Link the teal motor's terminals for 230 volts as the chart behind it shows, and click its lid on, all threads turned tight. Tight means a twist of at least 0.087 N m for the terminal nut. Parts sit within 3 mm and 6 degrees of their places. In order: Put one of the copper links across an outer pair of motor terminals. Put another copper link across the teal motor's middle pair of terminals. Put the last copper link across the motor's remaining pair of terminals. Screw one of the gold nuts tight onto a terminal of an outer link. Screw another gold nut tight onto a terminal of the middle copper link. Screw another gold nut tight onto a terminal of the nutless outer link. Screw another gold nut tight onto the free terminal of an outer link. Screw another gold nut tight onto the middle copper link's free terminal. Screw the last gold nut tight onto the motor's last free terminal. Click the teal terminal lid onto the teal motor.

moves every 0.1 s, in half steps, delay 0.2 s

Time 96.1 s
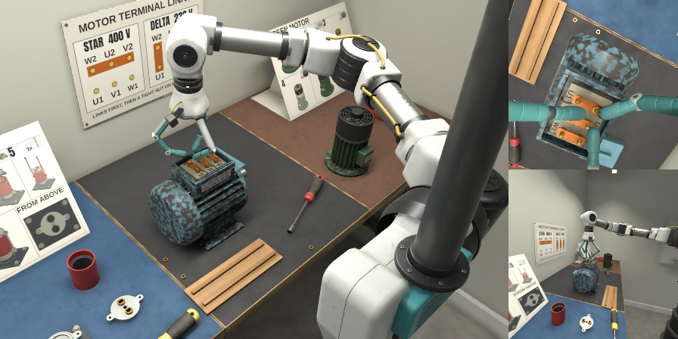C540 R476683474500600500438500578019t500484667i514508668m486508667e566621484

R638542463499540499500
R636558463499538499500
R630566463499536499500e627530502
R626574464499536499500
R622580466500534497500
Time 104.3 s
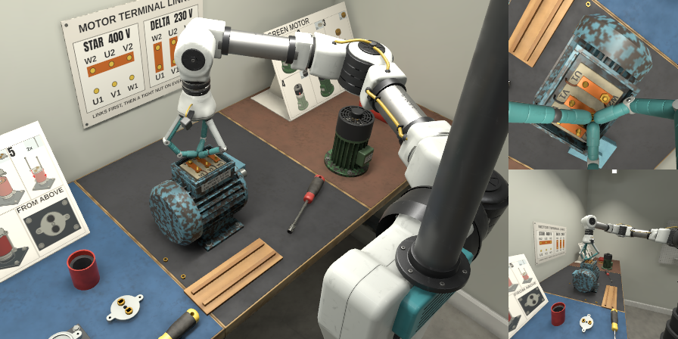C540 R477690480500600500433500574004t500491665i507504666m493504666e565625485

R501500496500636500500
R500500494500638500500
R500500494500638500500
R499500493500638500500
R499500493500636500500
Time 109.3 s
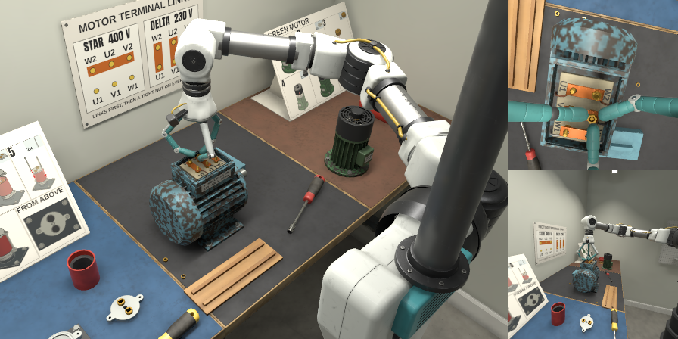C540 R477690480500600500438500579014t500487668i512507667m489506667e565625485

R500498497500440500500t500505500m504498500
R500498497501474499500t500499499i496498500m504497500
Ri496498500m500500499
Rt500503499i499500500m501499499
Rt500507498i497498498m505498497
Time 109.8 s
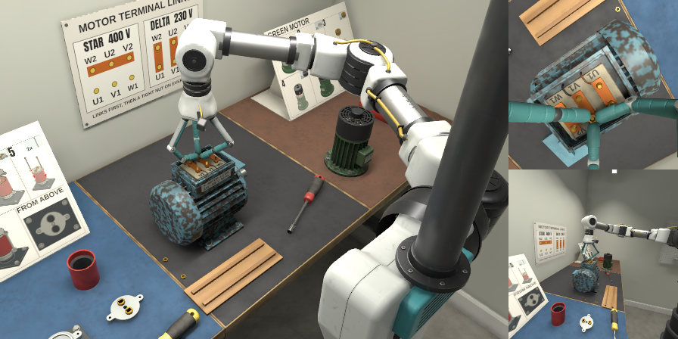C540 R477690480500600500405500531007t500489668i508505667m492505668e565625485

Ri497498498m506497497
R499500499500508500500t500504498
R499500499500550500500t500504498i495497497m506496496
R499500499500598500500t500505498m507495496
R501500499500632500500t500506497i493497496m507495495
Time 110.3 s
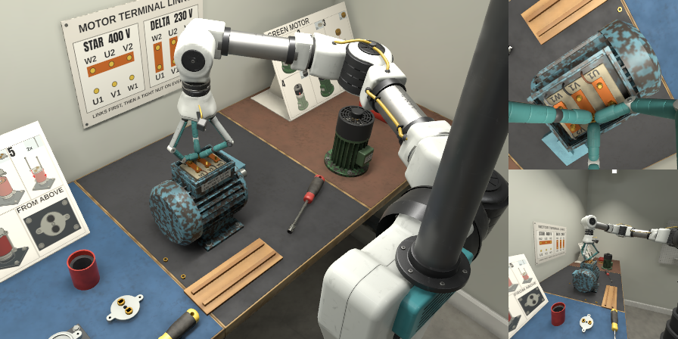C540 R477690479500600500407500538005t500492667i508504667m492505668e565625484

R501500499500644500500e507496501
R501500499501648501500t500507496i492495495m509494494
R500500497501648501500
R500500497501648501500
R501500496500648500500
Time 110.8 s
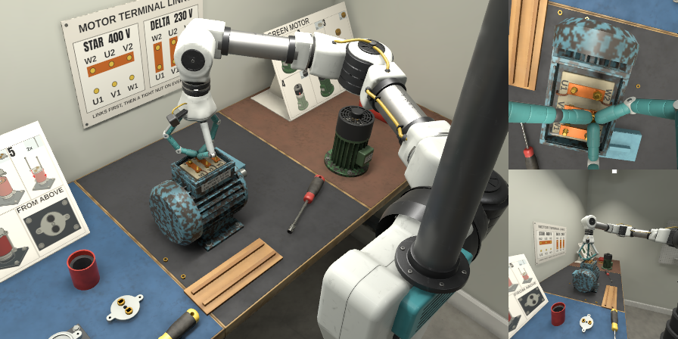C540 R477690480500600500475500597005t500492666i507505667m492505667e565624485

R501500496500648500500
R500500494500648500500
R500500494501648501500e503494500
R500500494501648501500t500505498i494494496m510496495
R500500494501648501500
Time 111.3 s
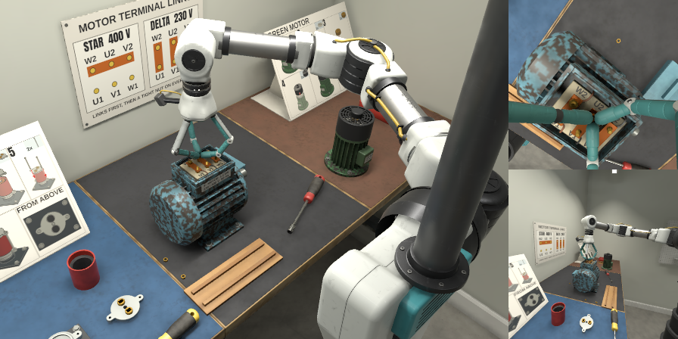C540 R477690480500600500575500566004t500492666i506505667m492504667e566624485

R499500496500646500500
R497500494500646500500
R497500494500648500500
R496500496500648500500
R497500497500648500500e500496500
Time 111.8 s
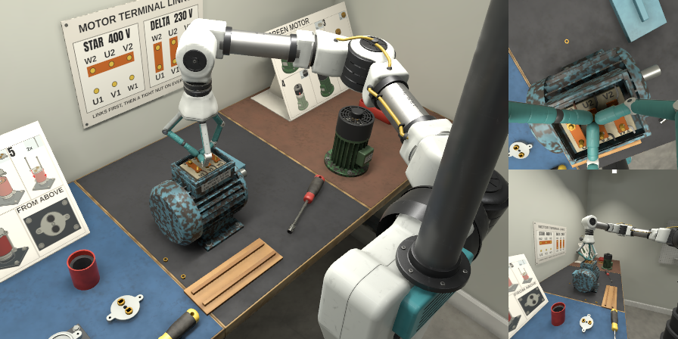C540 R477690479500600500592500462004t500493666i507506667m492504667e566623485

R497500497500646500500i494493495m510497495
R497500497500646500500
R497500497500648500500
R497500497500648500500
R497500497500648500500e499492499
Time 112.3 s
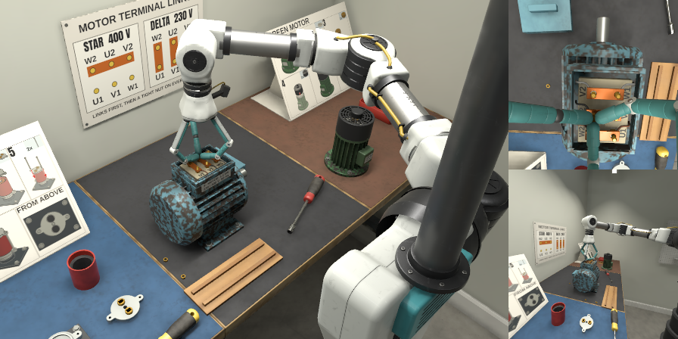C540 R477690479500600500507500400004t500493666i507505667m493504667e566622484

R497500497500638500500
R499500499500598500500
hold
R499500499500518500500
hold
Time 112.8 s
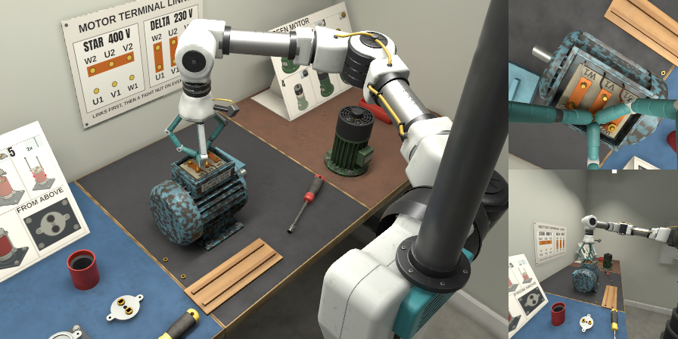C540 R477690479500600500423500437004t500492666i507505667m493504667e566620484

hold
hold
R500498497500500500500
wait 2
Ri493492495m509498495
R500498497500500500500
